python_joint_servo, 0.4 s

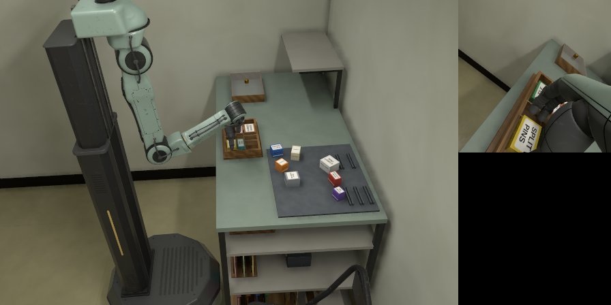R joints -14 -3 116 37 -100 -65, 395 208 75, -1 1 -100, 0 100 1, 65, tips 20 12 149, 31 97 150, 8 96 150, -14 51 68. Torso joints 716. Base. Camera 359 -1313 1178, 1 79 -61, 100 -5 -5
arm.servo_j([-0.239, -0.052, 2.028, 0.652, -1.752, -1.131])
arm.gripper.move(0.065)
arm.move_thumb(0.020, 0.012, 0.149)
arm.move_index(0.031, 0.097, 0.150)
arm.move_middle(0.008, 0.096, 0.150)
arm.move_ring(-0.014, 0.051, 0.068)
torso.move(0.716)
base.move(0.000, 0.000, 0.000)

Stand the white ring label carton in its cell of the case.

arm.servo_j([-0.177, -0.021, 2.064, 0.574, -1.670, -0.898])
arm.gripper.move(0.082)
arm.move_thumb(0.020, 0.006, 0.149)
arm.move_index(0.031, 0.106, 0.150)
arm.move_middle(0.008, 0.107, 0.150)
arm.move_ring(-0.013, 0.049, 0.079)
